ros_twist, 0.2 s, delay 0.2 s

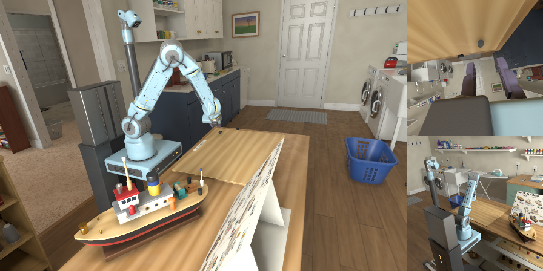R 383 311 932, -7 64 -77, -99 -11 0, 33. Base. Camera 840 -836 1390, -40 83 -39, 91 41 -6

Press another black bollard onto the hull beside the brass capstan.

twist: {linear: {x: -0.013, y: 0.086, z: -0.045}, angular: {x: 0.17, y: 0.06, z: -0.23}}
gripper: {position: 0.033}
cmd_vel: {linear: {x: 0.000, y: 0.000}, angular: {z: 0.00}}
